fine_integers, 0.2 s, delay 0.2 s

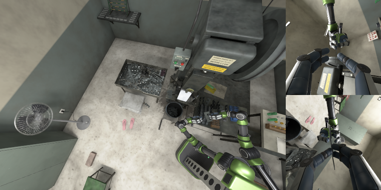R 374 470 1083, -75 57 -33, -56 -30 77, 0, tips 0 -9 143, 12 4 145, -12 4 146. L 308 521 1043, 62 -55 56, 74 16 -65, 20, tips 0 19 145, 12 -18 147, -12 -18 147. Base. Camera -130 853 2167, 19 28 -94, 67 -74 -9
37445,47007,108349,16859,-17449,-17107,0,0,-908,14335,1152,362,14535,-1152,358,14574,30791,52139,104327,-961,10788,-14928,1987,0,1877,14545,1151,-1822,14665,-1151,-1818,14695,0,0,0

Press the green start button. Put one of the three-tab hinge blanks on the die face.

37605,47024,108244,16832,-17449,-17118,0,0,1300,13129,1152,-1617,13440,-1151,-1637,13422,30994,52225,104215,-980,10801,-14933,2024,0,1871,14549,1151,-1796,14678,-1152,-1827,14691,-2512,-4231,774
